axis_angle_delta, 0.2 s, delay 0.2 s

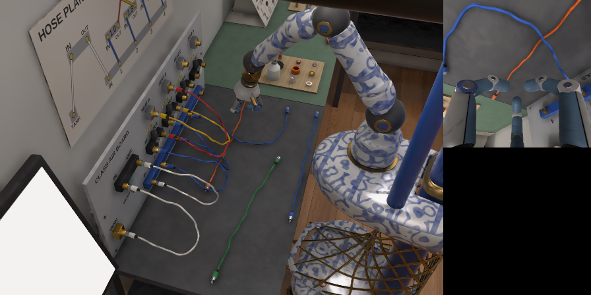R 546 -19 906, 21 -11 -97, 92 36 16, 27, tips 0 -21 133, 19 11 132, -19 11 133. Base. Camera -54 1099 2029, 36 -59 -72, -86 -52 -1

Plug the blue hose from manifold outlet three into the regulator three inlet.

position: -5.4 -7.8 -0.2; rotation: -0.05 -0.01 -1.00 33.3; gripper: 2.7; thumb: 0.0 0.0 -0.1; index: 0.0 0.0 0.0; middle: 0.0 0.0 0.0
base: 0.0 0.0 0.0
